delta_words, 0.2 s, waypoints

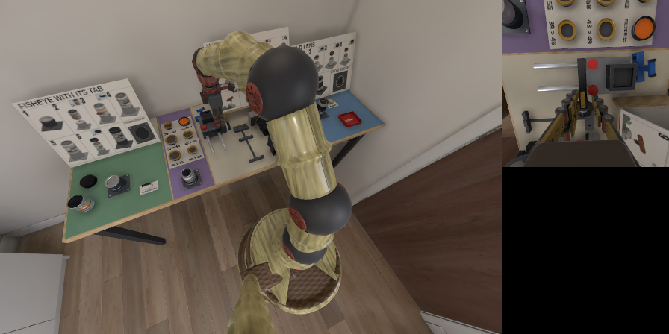R -152 594 582, -1 100 3, -39 -3 92, 28. Base. Camera 713, 0 87 49, 100 0 0

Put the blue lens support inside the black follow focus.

R up 30 near 1 cw 1 B500500500
